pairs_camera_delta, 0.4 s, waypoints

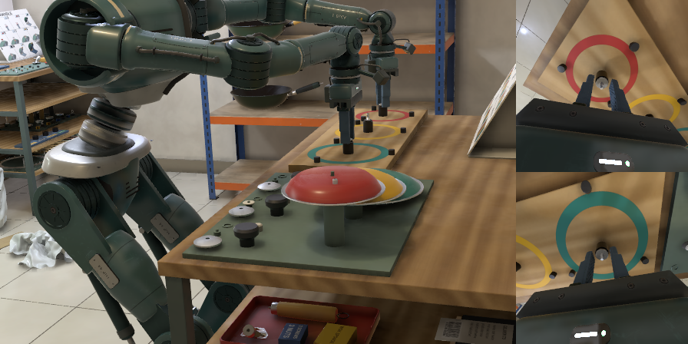R 197 -79 1696, 6 96 27, -34 28 -90, 29. L 332 -187 2046, 5 96 27, 19 25 -95, 29. Base. Camera 461, -6 -96 -28

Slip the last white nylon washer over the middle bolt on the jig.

R: position x=-8 y=-23 z=-19 | L: position x=-8 y=-24 z=-17 rotation rx=+0.0 ry=+0.5 rz=+0.1 | base forward=+0 left=+0 turn_left=+0.0
